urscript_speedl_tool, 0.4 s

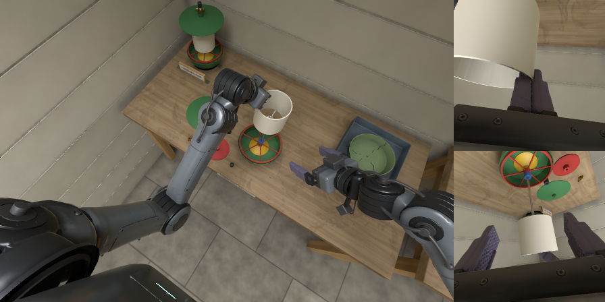R 237 563 193, -32 71 63, -89 0 -46, 94. L 115 544 404, 49 74 45, -68 0 73, 6. Base. Camera 905, 0 93 36, 100 0 0

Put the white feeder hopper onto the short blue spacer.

speedl(in_tool([0.000, 0.000, 0.000, 0.00, 0.00, 0.00]), a=5) # right
rq_move(0) # right
speedl(in_tool([0.100, 0.000, 0.112, 0.00, 0.00, 0.00]), a=5) # left
rq_move(254) # left
set_base([0.000, 0.000, 0.000])
